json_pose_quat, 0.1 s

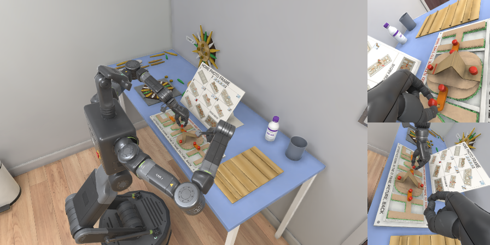R 403 -292 204, 0 0 -100, 42 91 0, 0, tips 33 78 94, 29 109 121, 5 40 64, -10 38 59, -22 38 55. L 427 40 68, 0 0 -100, -71 70 0, 4, tips 15 -33 124, 16 -59 125, 7 -45 63, -10 -43 56, -22 -41 51. Base. Camera -135 -930 1068, 38 65 -66, 86 -51 0
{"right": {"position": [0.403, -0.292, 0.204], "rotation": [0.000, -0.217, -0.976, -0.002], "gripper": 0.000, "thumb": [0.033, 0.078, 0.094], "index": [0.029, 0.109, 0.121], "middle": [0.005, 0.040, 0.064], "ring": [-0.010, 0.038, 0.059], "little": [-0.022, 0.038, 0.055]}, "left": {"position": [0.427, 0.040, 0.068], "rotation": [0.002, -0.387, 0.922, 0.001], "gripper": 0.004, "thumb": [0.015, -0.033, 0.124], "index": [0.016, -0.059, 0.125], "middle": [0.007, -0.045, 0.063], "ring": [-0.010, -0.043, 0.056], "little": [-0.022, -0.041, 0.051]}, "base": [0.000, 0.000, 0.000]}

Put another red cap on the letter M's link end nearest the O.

{"right": {"index": [0.029, 0.109, 0.122], "ring": [-0.010, 0.037, 0.059]}, "left": {"position": [0.427, 0.041, 0.069], "gripper": 0.000, "thumb": [0.016, -0.043, 0.121], "index": [0.018, -0.049, 0.122]}}
